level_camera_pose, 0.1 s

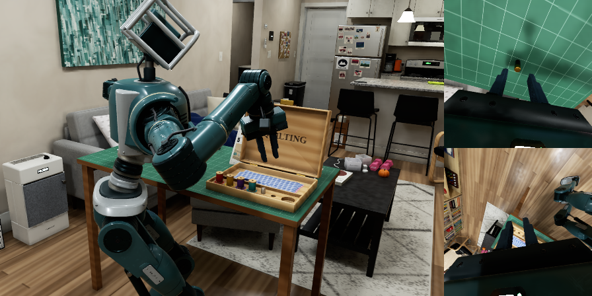R 138 295 911, 26 94 20, -94 30 -18, 22. L -382 482 1897, -4 100 2, -39 0 -92, 42. Base. Camera 594, 1 29 96, 100 -3 0
R534574478526594520406530482022 L404620724496600502461500408042 B500500500

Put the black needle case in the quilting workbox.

L403625725496600502461500408042
